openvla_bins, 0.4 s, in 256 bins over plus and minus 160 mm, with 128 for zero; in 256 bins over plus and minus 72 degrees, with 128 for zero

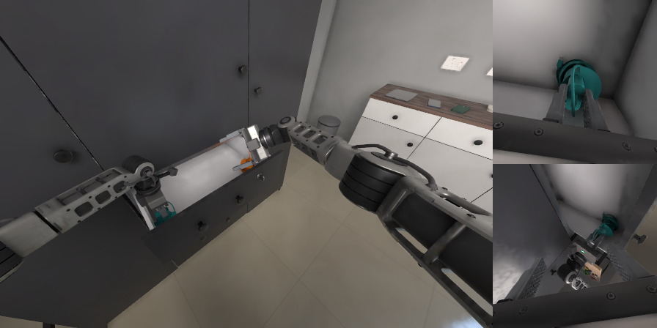R -55 -34 587, -89 35 30, 40 91 13, 94. L -299 167 615, -1 74 67, 63 52 -58, 24. Base. Head 6 42. Camera 623, 0 -74 -67

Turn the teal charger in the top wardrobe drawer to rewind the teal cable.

128 128 128 128 128 128 218 127 128 128 128 114 115 0 128 128 128 128 128
